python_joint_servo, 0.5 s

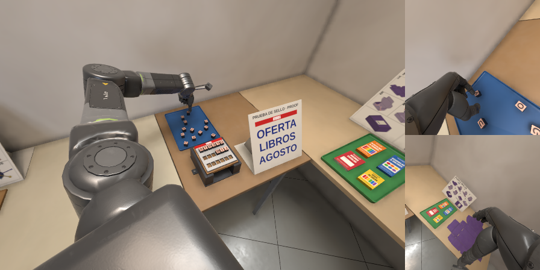R joints 133 21 -82 43 -93 100 -159, 538 -215 647, 0 0 -100, 100 0 0, 96, tips 15 -12 123, 21 106 124, 4 106 125, -13 107 122, -28 104 102. L joints 74 81 -96 77 55 -51 73, 422 670 83, -1 -1 -100, -53 -85 1, 12, tips 15 -28 124, 15 -66 125, 6 -43 74, -10 -40 66, -21 -39 59. Torso joints 382. Base. Head 52 47. Camera 41 66 624, 42 54 -73, 79 -61 0
right.servo_j([2.319, 0.370, -1.440, 0.742, -1.632, 1.752, -2.769])
right.gripper.move(0.096)
right.move_thumb(0.015, -0.012, 0.123)
right.move_index(0.021, 0.106, 0.124)
right.move_middle(0.004, 0.106, 0.125)
right.move_ring(-0.013, 0.107, 0.122)
right.move_little(-0.028, 0.104, 0.102)
left.servo_j([1.298, 1.417, -1.683, 1.337, 0.961, -0.889, 1.274])
left.gripper.move(0.012)
left.move_thumb(0.015, -0.028, 0.124)
left.move_index(0.015, -0.066, 0.125)
left.move_middle(0.006, -0.043, 0.074)
left.move_ring(-0.010, -0.040, 0.066)
left.move_little(-0.021, -0.039, 0.059)
torso.move(0.382)
base.move(0.000, 0.000, 0.000)
head.move(0.912, 0.812)

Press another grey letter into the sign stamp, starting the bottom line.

right.servo_j([2.320, 0.372, -1.439, 0.744, -1.631, 1.753, -2.769])
left.servo_j([1.207, 1.320, -1.700, 1.077, 1.073, -0.683, 1.131])
left.move_ring(-0.010, -0.040, 0.065)
